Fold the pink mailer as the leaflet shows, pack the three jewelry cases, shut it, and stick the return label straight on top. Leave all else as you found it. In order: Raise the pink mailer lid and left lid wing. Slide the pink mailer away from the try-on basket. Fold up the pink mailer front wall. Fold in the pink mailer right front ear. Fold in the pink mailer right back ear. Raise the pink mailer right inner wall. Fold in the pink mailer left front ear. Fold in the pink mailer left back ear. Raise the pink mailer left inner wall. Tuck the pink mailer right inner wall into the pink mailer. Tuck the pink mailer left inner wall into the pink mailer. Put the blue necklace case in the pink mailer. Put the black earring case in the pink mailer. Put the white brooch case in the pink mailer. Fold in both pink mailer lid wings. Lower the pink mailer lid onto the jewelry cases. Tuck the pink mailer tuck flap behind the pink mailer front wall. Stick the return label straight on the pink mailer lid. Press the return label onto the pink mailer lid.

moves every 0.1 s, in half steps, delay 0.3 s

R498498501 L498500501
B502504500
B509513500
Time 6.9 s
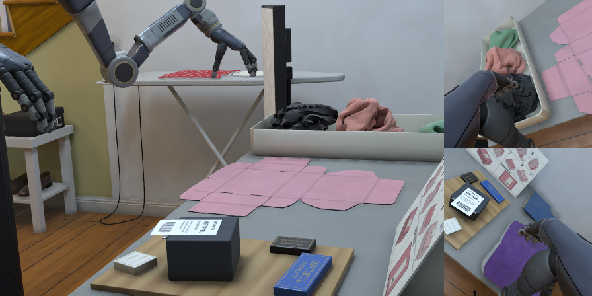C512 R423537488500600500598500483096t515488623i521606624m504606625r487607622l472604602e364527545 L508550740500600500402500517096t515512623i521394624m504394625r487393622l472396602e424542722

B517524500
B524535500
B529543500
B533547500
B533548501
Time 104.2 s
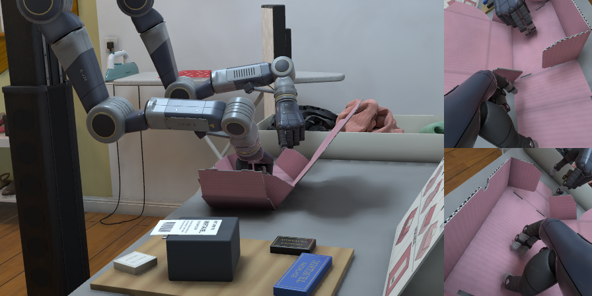C512 R514610627500600500532500595036t517518624i524571625m506568624r490542558l478541553e435560618 L540600687500600504499496600051t515499624i515409626m506457575r490460567l479461560e470561721

Rt499505500i500499500m500503501r500500501l501500500 L498504517494510502500t500497498i500501501m500500499r500499499
Rt498504500m500503501r500499502l501499501 L496504518494510502500t500501499i500498500
Rt498503500i499500500r500499503l501499502 L496506518494510499500t499498499i500502498
Rr500499503l501499503 L498506517494510499500t500490496i501511493m500500498r500500498l500500498
Rt498504500r500499503 L498510517494510502500t501484496i502516494m500500497r500500497l501500497
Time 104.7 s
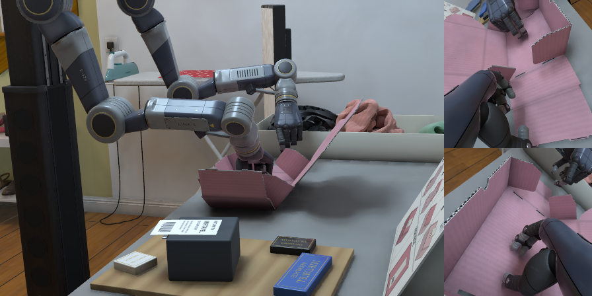C512 R514610627500600500533500595037t517518624i524571625m506570625r490543557l478542552e435560618 L539601692499600498509502600031t516485611i516421613m506457574r490460566l479461560e471560723

Rt499505500 L497514515494510502500t501501498i500498499m500500499r500501500l501500500
Rt499507500i500499500m501500500r501500500 L498520514496508501500m500500502r500500502l500500502
Rr500500499l500500499 L499524511497506500500l500500502
Rr500501498 L499530506
L500532503500502500500
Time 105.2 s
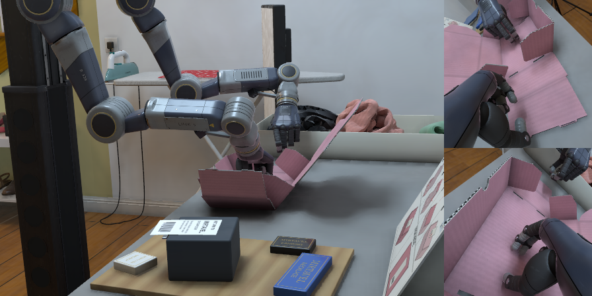C512 R514610627500600500532500595037t517518624i524571625m506570625r490541561l479540555e435560618 L538604696498600493518507598019t517477606i517429606m506457572r490460565l479461558e473559725

Rt498506499 L500532500
Rt498505499m500501500 L499528498
Ri499500500r500499500 L499520498
Rr500499501 L499512498
Rt499509499i500498500m500499500r499500500 L499504493
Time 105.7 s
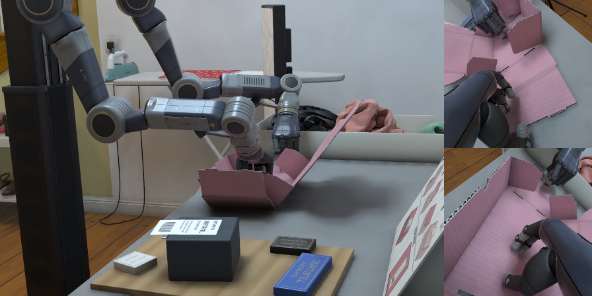C512 R514610627500600499532501595037t517518624i524571625m507570625r490542559l478540554e435560618 L538612698498600492520508598028t516483606i516424607m506457574r490460566l479461560e474559725

Rt499512499i500497500m500498499r500501498l500501499 L497500487
Rt499513499i500496500m500497499l500501498 L496500485
Rr500501498 L496500488
Rt499511499i499497500m499500500r500501498
Rt499509499i499498500m500502501l500501499 Lt499497499
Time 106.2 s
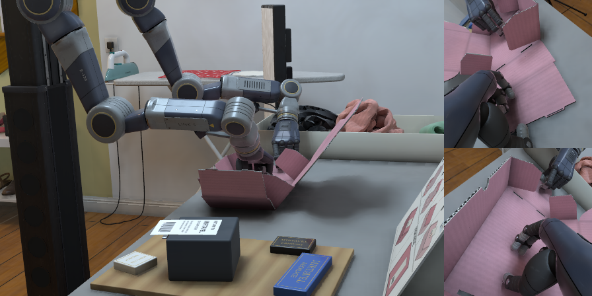C512 R514610627500600500532500595037t517518624i524571625m507569624r490542558l478541553e435560618 L538614696498600492520508598029t516484607i516424607m506457574r490460566l479461560e473559724

Rt499507499i500499500
Rt499506500i500500501m500502501r500499501l501500501 L497502492
Rt499505500m500502501r500499502l501499502 Lt500496498
Ri500501500r500499503l501499503 L495502491
Rt498505500r500499503l500499502 L496502488t499496498
Rt498504500i500502500l500499502 Lt499496498
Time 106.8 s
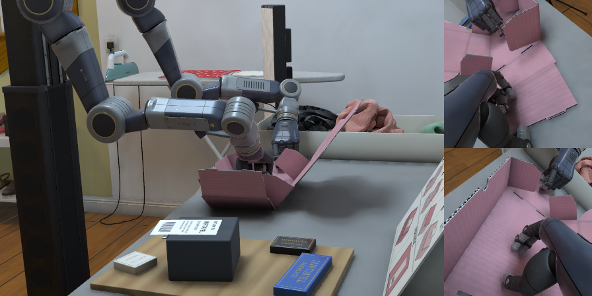C512 R514610627500600500532500595038t517517624i524570625m506570625r490542558l479541552e435560618 L538614696499600492520508598029t516484607i516424607m506457574r490460566l479461560e473559724

Rt498505500m500501500r500499502 Lt499495498
Rt499507500i500500501m500500499r500500501
Rt499508499r500500499l501500499
Rm500499500
Rt498506499i500502500m500501501r500500501l500500501 L495502487t499494497
Rt498503500i500504500m500504501r500500503l500499504 L495500487
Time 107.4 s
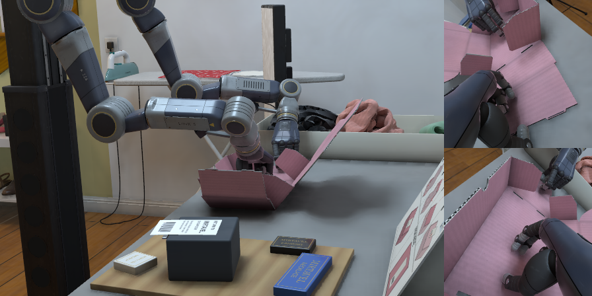C512 R514610627500600499532501595038t517517624i524570625m506570624r490541561l478540555e435560618 L538614696499600492520508598029t516484607i516424607m506457574r490460566l479461560e473559724

Rt498502501i500506501m500505501r500500504 L495498487
Rm500505501l500500504 L493494488
Rt498504500i500507501m500504501r500500502l500500502 L494488489t500495496
Ri500508501m500504501 L493484488
Rt497505500r500499501 L493480485
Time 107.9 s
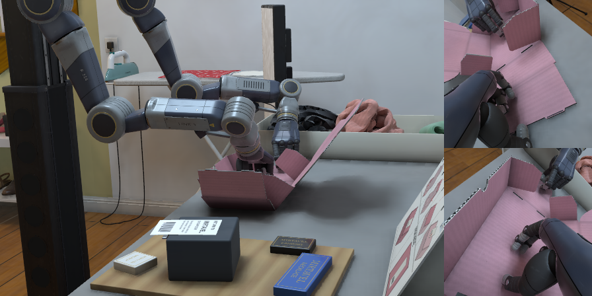C512 R514610627500600499533501595041t517516624i523570625m506573625r490541564l479539558e435560618 L538614696499600492520508598028t516483607i516424607m506457574r490460566l479461560e473559724

Ri501509501m500504501r500499501 L492478483
Rt497506500i501509501 L491476479
Ri501509501 L491476476
Rt496507499 L489476473t500497498
Rm501503501 L488476469
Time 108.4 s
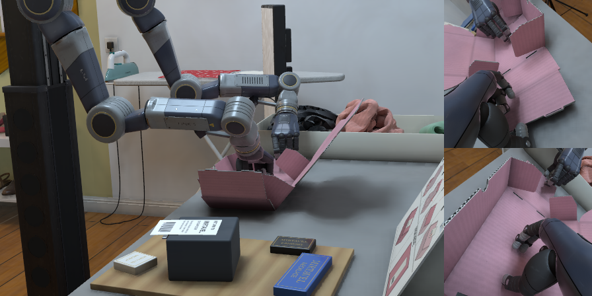C512 R514610627500600499533501595043t516516625i523573625m506575625r490540566l478539560e435560618 L538608695499600492520508598026t516481606i516424607m506457574r490460566l479461560e472559724

Rt496507499i501508501 L487480467t500498498
Ri501507501 L486484465t500499499
Rt498506499i500501500m500499500 L487488464t500500499
Rt499510499i500497500m500496499r500500497l501500497 L489490473497500502500t500501500
Ri500496500 L492484493491496502500t500502500
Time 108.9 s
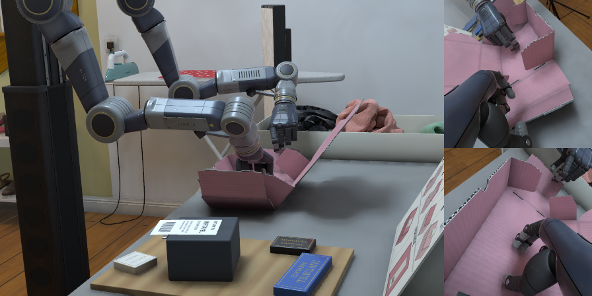C512 R514610626501600500533500594043t516517624i524575625m506576625r490540566l478539560e435560618 L536600690499600492520508598024t516479605i516424607m506457574r490460566l479461560e471560723

Rt499512499m500496499r500500497 L499482518487494503500t500503500e495502514
Rt499511499r500500497l501500497 L510496548482496504500t500503501
Rt499510499 L516512559484498505500
Rt499508500i500497500m500501501r500500497 L511510537491500502500
Rt499507500i500498500l500501498
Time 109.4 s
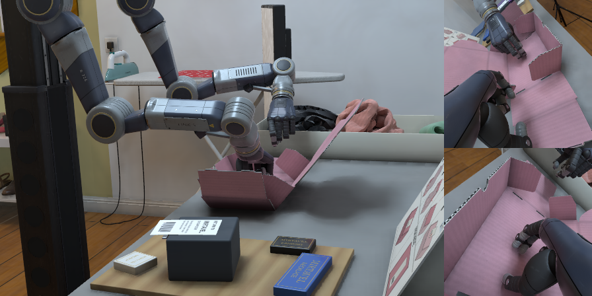C512 R514610626501600500533500594041t517517624i524574625m506572624r490540563l479539557e435560618 L535596689498599485518515597025t516480606i516423607m506457574r490460566l479461560e470561723

Rt499507500i500499500m500502501r499501499l500501499 L499500498500500500500
Rt498506499r499502500
Rt498505499i500501500r499501501l500500502 L500508500
Rt498504500m500502500r500500502 L505528506496500501500
Rt498506500m500501500r500500503l500500502 L506544511491500502500
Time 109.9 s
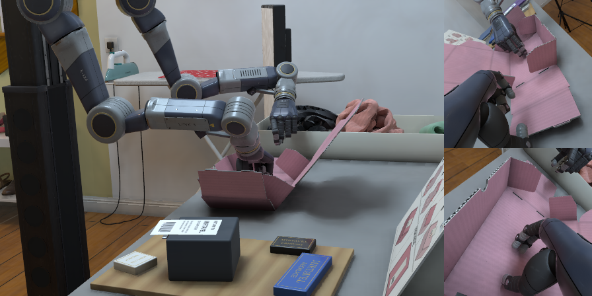C512 R514610627500600500533500595042t517516624i524574625m506573625r490540559l479540554e435560618 L536598695497598479517521596027t516482606i516423607m506457574r490460566l479461560e472559726

Rt499509500i500499500m500499500r500500501 L505552513491500502500
Rt499511499i500497500m500498500r500501498l500500499 L502548506493500501500
Rl500501498 L495534484493500501500
Ri500498500r500500497 L491520466
Rt499509499r500501498l500501498 L491508466
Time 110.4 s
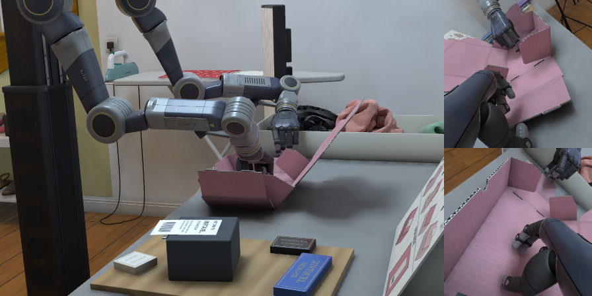C512 R514610627500600499533500595042t517516624i524574625m506573625r490541562l478540556e435560618 L538607698495596474517527595027t516482606i516423607m506457574r490460566l479461560e474558727

Ri500499500m500501500 L492492473500500500500
Rt498507499l501500500 L493472478498500501500
Rt498506500m500502500r500500501l501499501 L491454476496500501500
Rt499507500r500499502l501499502 L491442472493500501500
Rt499509499m499500500 L490434465491500502500
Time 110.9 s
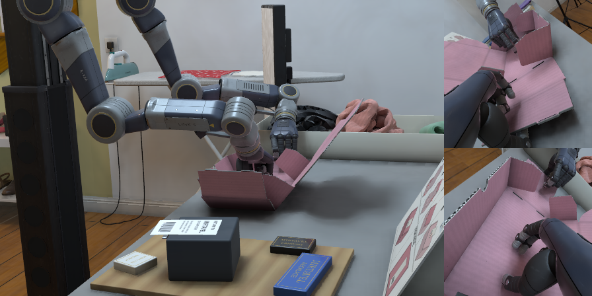C512 R514610627500600500533500595042t517516624i524574625m506572625r490542558l478541553e435560618 L535608690495595471517530594027t516482606i516423607m506457574r490460566l479461560e472560724

Rt499511499i500498500m500499500r499500500l500500499 L487436457491500502500
Rm500498500r500501498 L483442450491500502500
L481456444
Rr500501498l500501499 L482470438
Rt499509499m500501500 L479482435
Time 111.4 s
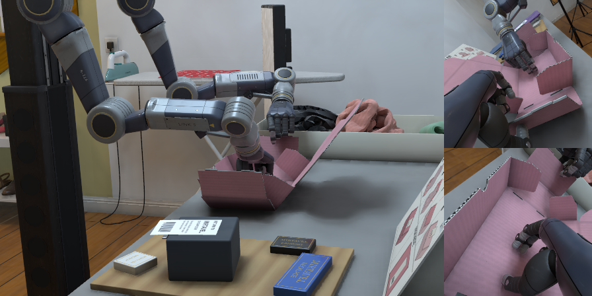C512 R514610627500600500533500595042t517516624i524574625m506572624r490541560l479540554e435560618 L533593681494593465516536592028t516483606i516423607m506457574r490460566l479461560e469561722

Ri500499500 L479490430t501500500
Rr500500501 L479500430501500502500
Rr500499501l501499501 L479506435503500500500
Ri500498500 L480510439504500499500
Rt499510499 L484512447504500499500
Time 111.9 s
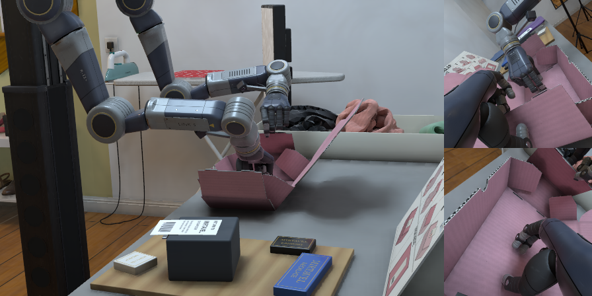C512 R514610627501600500533500595042t517516624i524574625m506572624r490543558l478541553e435560618 L527587664494593464516537592028t516483606i516423607m506457574r490460566l479461560e466563718

Rm500499500 L487514457504500499500
Rr500501499l500501499 L490508475
L503484510503500498500
L515462545506500498500
L521456565509498498500
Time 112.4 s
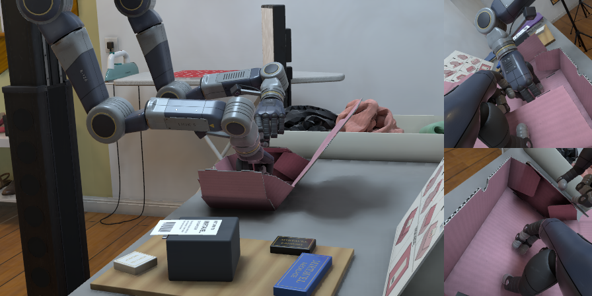C512 R514610626501600500533500595042t517516624i524574625m506572624r490542559l479541553e435560618 L523589649494595468517533593027t516482606i516423607m506457574r490460566l479461560e464563715

L521454565512500499500
Rt499509500m500501500 L517442550518500496500
Rt499508500 L512440531519500498500
Rr500500501l500499501 L505464513512500499500t499500500
hold
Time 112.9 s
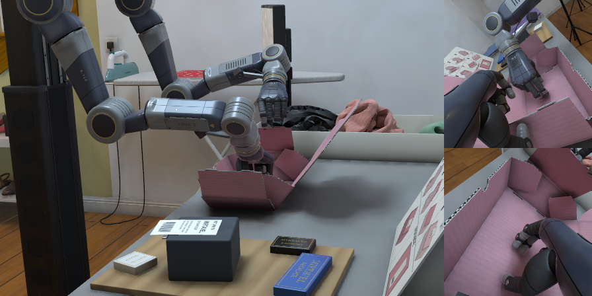C512 R514610627500600500533500595042t517516624i524574625m506571624r490542558l478541552e435560618 L527577664497597478517523596028t517483607i516423607m506457574r490460566l479461560e470561717

hold
L500500500
Lt500501502i500496502m500500502
Lt501512511i500482507m499495515r500501506l500500502
Lt502528513i501467506m497466538r498486534l500498521
Lt500542503i504460499m498436536r494448548l496473543
Lt497540490i505467493m499424515r497414528l490432533
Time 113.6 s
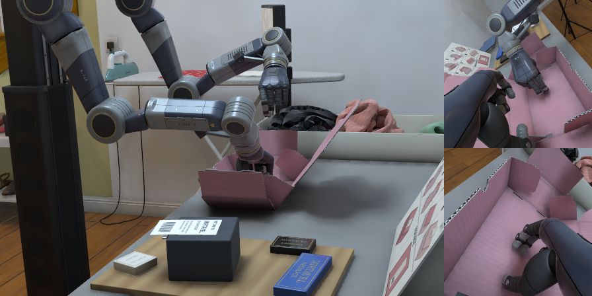C512 R514610627500600499533501595042t517516624i524574625m506572624r490542559l478540553e435560618 L528572666497598483517518597030t516484608i516421609m506457576r490460567l479461560e473560718

Lm500450498r500431505l489422504
Lt499511492i502492496m500478494l494447484
Lm500491496r501486493l501480485
Lt501500499i500501501m500498500r500496499l502495494
L499500498501490502500t500497502i500501501m500499500
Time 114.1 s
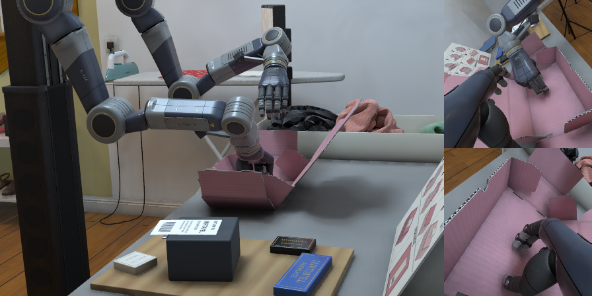C512 R514610627500600499533501595042t517516624i524574625m506572624r490542559l478540553e435560618 L528572666497598483517518597096t514533610i521372608m504376612r487379610l468388597e473560718

L499502496504476505500t500498501r500501501
L498502494502468506500t500497502i500501501m500501501r500501500
L497502492502464506500t500493505i500504503m500503502
L497500492502464506500t500500501i500500501m501500500
L498500494502466506500i500501501m501500500
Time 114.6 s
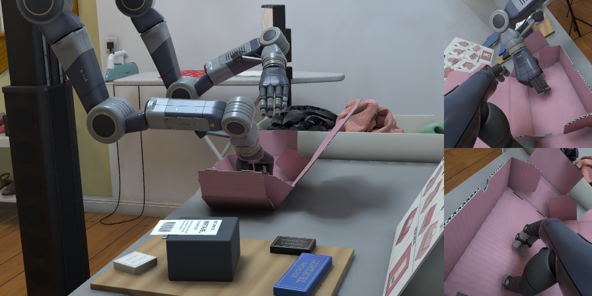C512 R514610627500600499533501595042t517516624i524574625m506572624r490542559l478540553e435560618 L528572666497599484505516598096t515534609i521372608m504372610r488373608l471380590e469561717

L498502494504466505500t500503498m500499500
L498502494504466505500
L498502494502466506500
L498502494502466506500
L498502494504464505500
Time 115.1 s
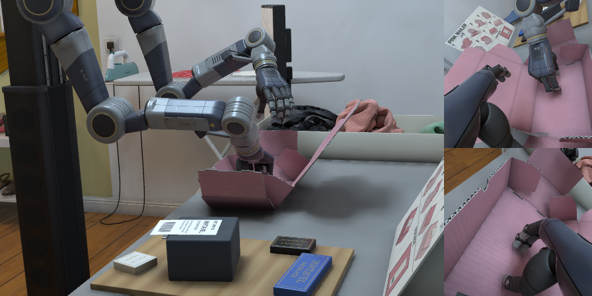C512 R514610627500600499533501595042t517516624i524574625m506572624r490542559l478540553e435560618 L527573664497599485471513595096t515533610i521374610m504373611r488373607l471380590e461564716

L497502492504464505500
L498502494502466506500
L498500494502466506500
L498502494502466506500
L498502494504466505500
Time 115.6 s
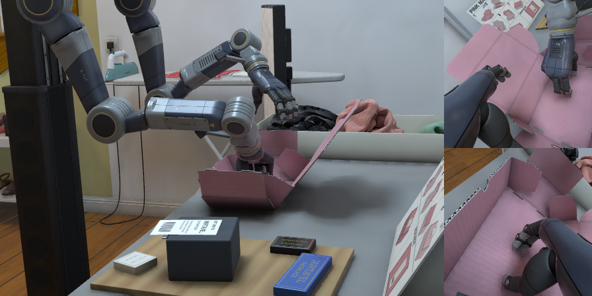C512 R514610627500600499533501595042t517516624i524574625m506572624r490542559l478540553e435560618 L527573663496599486444509582096t515533610i521374610m504373611r488373607l471380590e456565716

L498502494504466505500
L498502494502466506500
L498502494502466506500
L498504494504466505500
L498504494504466505500
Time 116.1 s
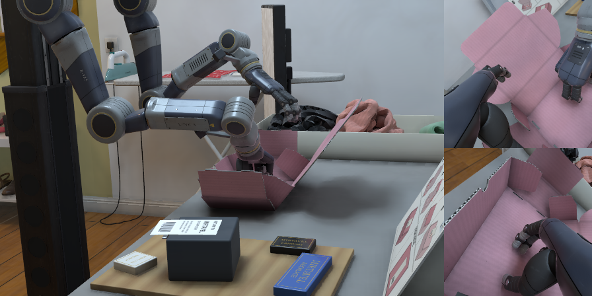C512 R514610627500600499533501595042t517516624i524574625m506572624r490542559l478540553e435560618 L526573661495599487420504560096t515533610i521374610m504373611r488373607l471380590e452566715

L498504494502464506500
L499506493503464508500
L499508493503466508500
L501508494502466506500
L501510494502466506500
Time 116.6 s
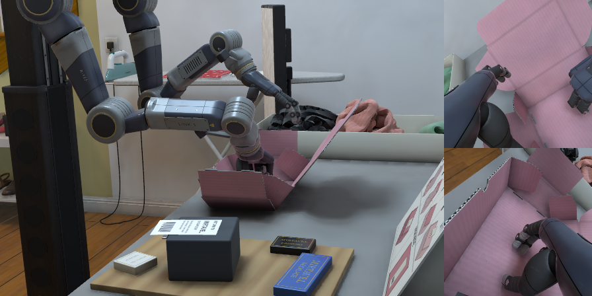C512 R514610627500600499533501595042t517516624i524574625m506572624r490542559l478540553e435560618 L525574660494599488404497527096t515533610i521374610m504373611r488373607l471380590e453566714

L501516494504466505500
L502524493504466505500
L507548492502474506500
L514576492501486504500
L509574495
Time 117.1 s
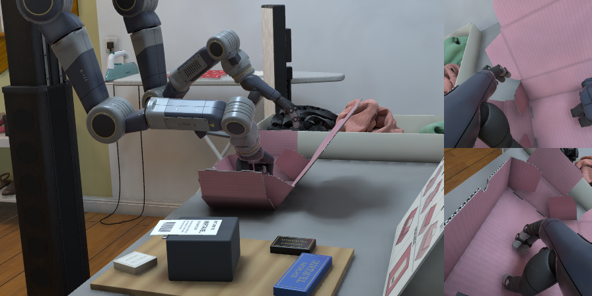C512 R514610627500600499533501595042t517516624i524574625m506572624r490542559l478540553e435560618 L526577658492599488400492497096t515533610i521374610m504373611r488373607l471380590e456565711

L500548500
Rr500499500 L487522503
L475506504m500501500
L470502503
L468504505500498500500
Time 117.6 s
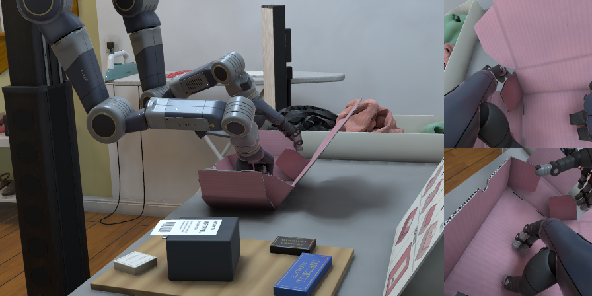C512 R514610627500600499533500595042t517516624i524574625m506572624r490542559l478540553e435560618 L527593657491599488402489485096t515533610i521374610m504373611r488373607l471380590e453566712

L468506505
L470508503
L470512503i499502502
L472516504i499503502
L478524502503500490500
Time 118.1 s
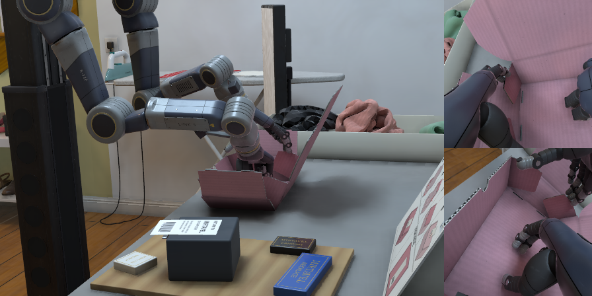C512 R514610627501600499533500595042t517516624i524574625m506572624r490541559l478540553e435560618 L519594658492599488402490484096t515533610i522372609m504373611r488373607l471380590e446567715

L486532501506500478500i499505503m501500501
L493526501504502479500m501500501
L497516500
Li500504502
Lt501498502
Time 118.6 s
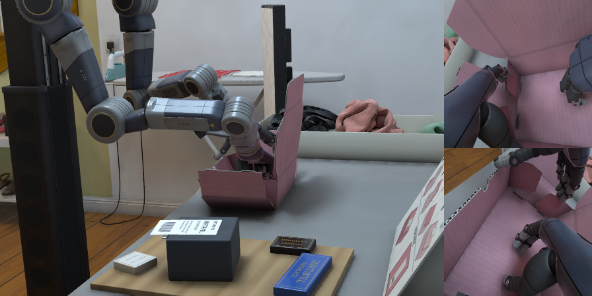C512 R514610627501600499533500595042t517516624i524574625m506572624r490541559l478540553e435560618 L514598659504599490401502484096t515534609i521372609m504373612r488373607l471380590e437567720

Lt501497502m500500499
L506506501t501492506i501508506m500508505r500505505l501507507
Rr500500501l501500501 L511502501t500487509i501512509m500513509r500511509l501512510
L517498502t500486510i500512509m500512509r500511509l501506506
L520500502i500513509r500511507l500504503
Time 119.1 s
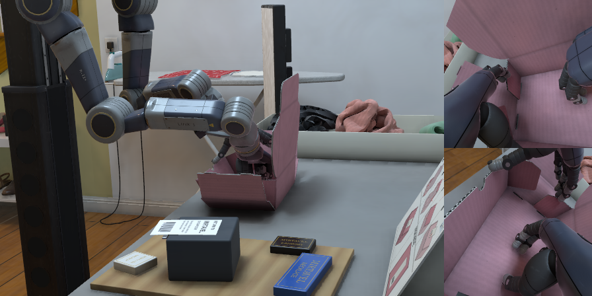C512 R514610627501600499533500594042t516516624i524574625m506572624r490541559l478540553e435560618 L513598659505599490401504485096t515535608i521374610m504373612r488373607l471380590e437567721

Ri500499500 L518504504i500508504m500505503r500506503
L517508505t499488507i500507503r500504502
Rt499506500 L514512505t498487507
L510516503t499496502r500505503l500503502
L505518503t500499499i500505502m500501500
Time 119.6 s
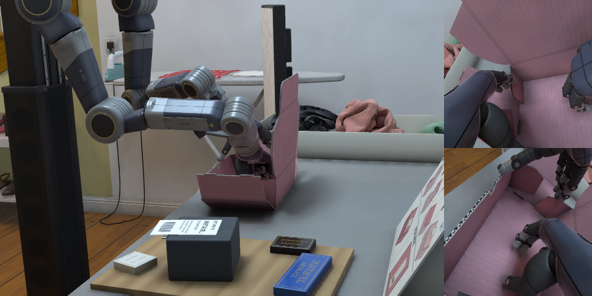C512 R514610626501600499533500595041t516517624i524574625m506572624r490542560l479540554e435560618 L516596659505599490401504484096t517530613i521386620m504387622r488388619l472393600e439567719

Rr500500501 L502518503t500497500i500507503
L501520502t500494502i500510505m500505502r500503500l500502501
L503518500t499492503i500511505r500504500l500502501
Lt500492503m500504502l500502501
Lt500492502i501510503m500504501r500503500l500502501
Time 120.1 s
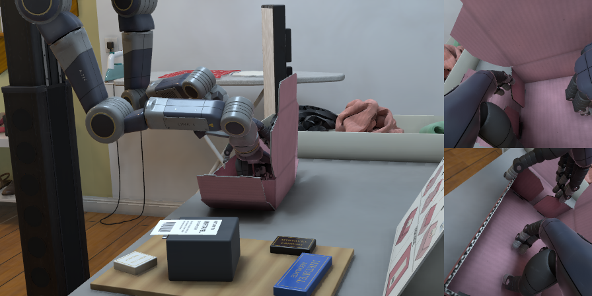C512 R514610627501600499533501595041t516517624i524574625m506572624r490542560l479540554e435560618 L517596659508599490401506484096t516523617i520387620m504390623r488393622l472396602e439567719

Lt500494502i501510504m500504501r500504500l500503502
R496508501m500501501l500500501 Lt500498501i501508503
R496468501t500503500i500501501m500503501r500500502l500500502 L503516498t500501500i501507503m500501500
R501424502t501499500i500504501m500505501 Lm500499500
R504398502t500495500i500504500m500505500r500500502l500500502 Lt500501499i501506502
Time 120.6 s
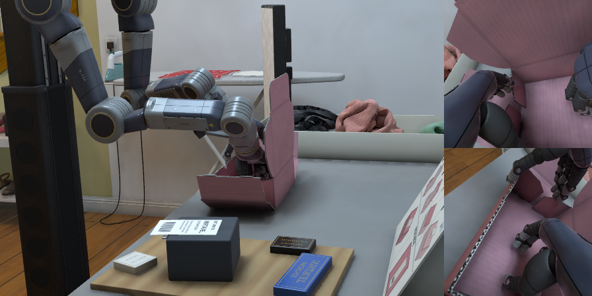C512 R514610627501600499533501595041t516517624i524574625m506572624r490542561l479540554e435560618 L517596659509599490401507484096t515517620i520391623m504396625r488399622l472399604e439567720

R498398497i500503500r500500502 L496516501r500501500l500501500
R489402486504500499500l500500502
R480418465512502496500r500500502
R463450437522504493500r500499501 Lt501500501
R450480417528506491500r500499501l500499501
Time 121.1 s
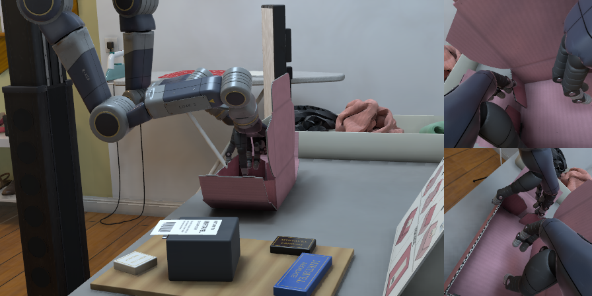C512 R513591626501600500532500595046t515516624i524577625m506578625r490541563l478540557e437559618 L518597659509599490402507484096t515519618i521393623m504396626r488401622l472401605e439567720

R444494406531506491500r500499501
R446498408530504489500
R453502415525504490500e485502458 Lt500499500
R457506416521504494500l501500500e471502434
R462510413515502496500e465496416
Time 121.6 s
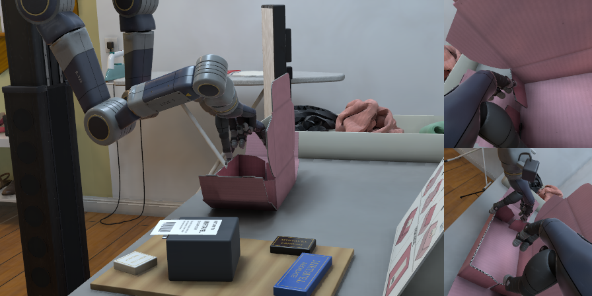C512 R503578610508598520535478591048t515516624i524578625m506578625r490540565l478539559e435560613 L518597659509599490402507484096t515520619i521393623m504396626r488401622l472402605e439567720

R466516408512500496500e468488413
R468522403508502497500e476482420
R471532411e481478431
R481558444494500502500e488486459
R495576484487500505500
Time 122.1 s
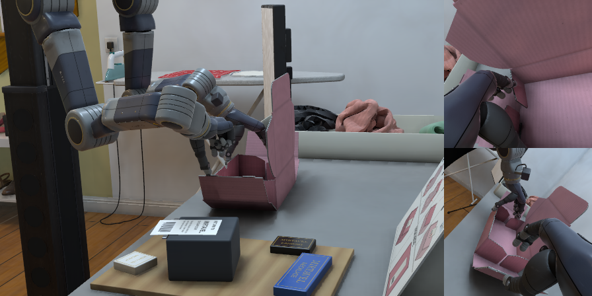C512 R492580586516591538535459584048t515516624i524578625m506578625r490540566l479539559e428560595 L518597659509599490402507484096t514520618i521393623m504396626r488401622l472402605e439567720

R510550533487500505500
R521510570492500503500
R523488578
R521482572502500499500
R520482568504500499500
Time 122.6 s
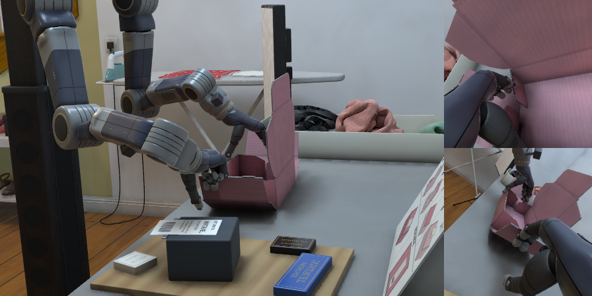C512 R489594576514593533536464586048t515516624i524578625m506578625r490540566l479539559e424558588 L518597658509599490402507484096t514520618i521393623m504396626r488401622l472402605e439567720

R520482568506500498500
R520484568
R518488565503500498500
R517494560506500498500
R516500556506500498500
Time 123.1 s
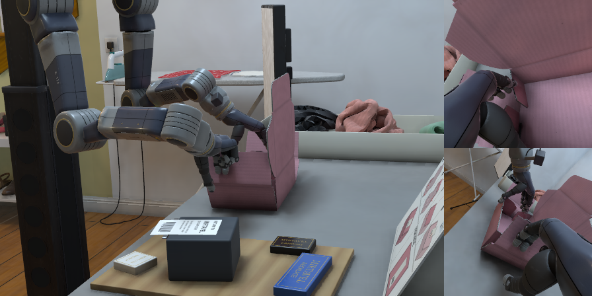C512 R496589597515593535536462585047t515516624i524578625m506578625r490540566l479539559e422562599 L518597658509599490402507484096t514520618i521393623m504396626r488401622l472402605e439567720

R514508547506500498500
R510512538i500504500
R506510523502500499500
Ri501505500
Ri501504501
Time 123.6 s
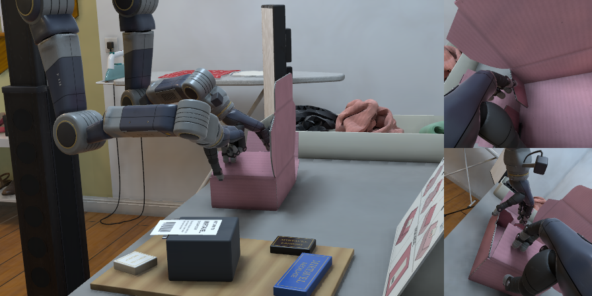C512 R500589611516591539535458584046t515516624i523575625m506578625r490540566l479539559e420564604 L518597658509599490402507484096t514520618i521392623m504396626r488401622l472402605e439567720

hold
R502504503t500504500i500497500m500496500
R514514505496500501500t500505500i500495500m500495500
R525524506490498503500m500495500
R521530504482498506500t500504500i500495500m500495500
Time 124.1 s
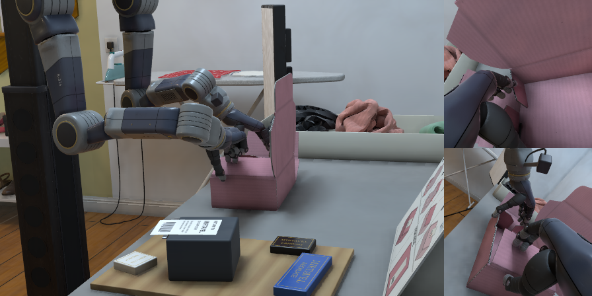C512 R500590613516590539535457583048t515516624i524579626m506578625r490540566l479539559e420564604 L518597659509599490402507484096t514520618i521392623m504396626r488401622l472402605e439567720

R510530503477500510500t500499500i500495500m500495500
R502526503475500510500i500495500
R501522502475500510500i500495500m500501500
R499516498476500509500i500495500
R499512498481500508500t500501500i500499500m499500500
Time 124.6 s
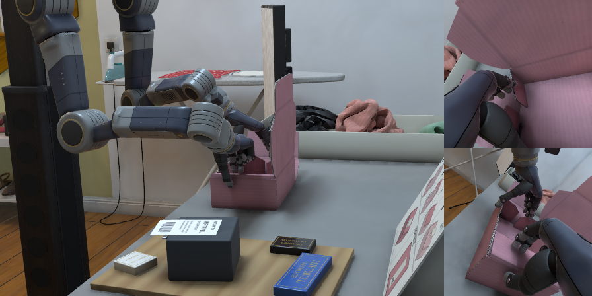C512 R504596614511596527536471589037t515519624i524571625m507571625r490540566l479539559e423563603 L518597659509599490402507484096t514520618i521392623m504396626r488401622l472402605e439567720

R498508497t501508499i499497499m500495499r500500499l500500499
R497506492500500500500m500495499r500500498
R495504491509500495500t500507499i499496499m500496499r500500498l500500498
R495502491515500493500m500496500r500500498
R495502491518500494500t500502500i500495500
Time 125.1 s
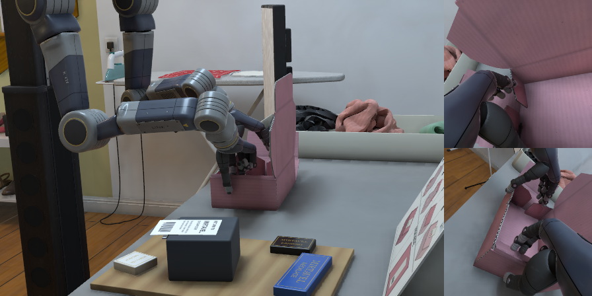C512 R504599613505599512537487592031t515523624i524568625m506570625r490540565l479539559e423563603 L518597659509599490402507484096t514520618i521392623m504396626r488401622l472402605e439567720

R495502491518500494500t500502500l500500499
R497500492513500495500i500495499
R498498494509502495500
Rt500502499i499494498m500495498r500501499
R498500497502500499500t500505499i499492498m500493498l500500499
